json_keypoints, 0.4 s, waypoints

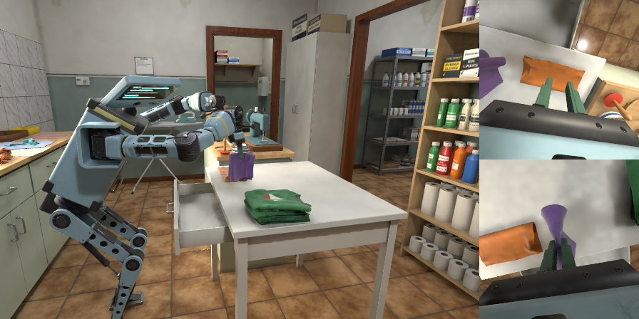R 659 -176 983, 17 -2 -99, -4 -100 2, 10. L 580 53 1028, 1 -1 -100, -2 100 -1, 27. Base. Camera 358 -1431 1291, 22 94 -25, 97 -23 1
{"right": {"points": [639.0, -173.4, 1101.3, 660.0, -160.9, 982.8, 658.8, -191.3, 983.3]}, "left": {"points": [579.9, 53.7, 1147.9, 579.9, 76.2, 1027.8, 581.0, 29.4, 1028.1]}, "base": [0.0, 0.0, 0.000]}

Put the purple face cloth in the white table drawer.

{"right": {"points": [532.9, -258.0, 1095.4, 550.1, -264.4, 976.0, 550.4, -290.9, 980.5]}, "left": {"points": [579.6, 53.5, 1148.3, 579.7, 76.0, 1028.1, 580.8, 29.1, 1028.5]}}
